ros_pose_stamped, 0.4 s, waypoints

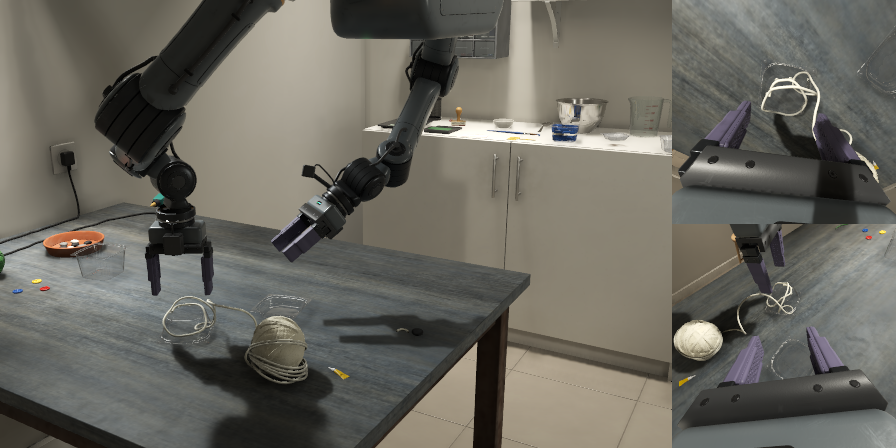R 276 6 140, 47 67 -57, 82 -57 0, 60. L 386 183 98, 1 -1 -100, -86 -52 0, 86. Base. Camera -529 1090 592, 51 -81 -29, -85 -53 -2
right_pose: {position: {x: 0.2764, y: 0.0061, z: 0.1405}, orientation: {x: -0.786, y: -0.410, z: -0.411, w: 0.213}}
right_gripper: {position: 0.0604}
left_pose: {position: {x: 0.3859, y: 0.1830, z: 0.0984}, orientation: {x: 0.871, y: -0.492, z: 0.005, w: 0.001}}
left_gripper: {position: 0.0865}
base: {forward: 0.0000, left: 0.0000, turn_left: 0.000}

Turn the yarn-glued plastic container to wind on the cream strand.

right_pose: {position: {x: 0.2764, y: 0.0064, z: 0.1404}, orientation: {x: -0.786, y: -0.410, z: -0.411, w: 0.213}}
left_pose: {position: {x: 0.3856, y: 0.1831, z: 0.1017}, orientation: {x: 0.870, y: -0.493, z: 0.003, w: 0.001}}
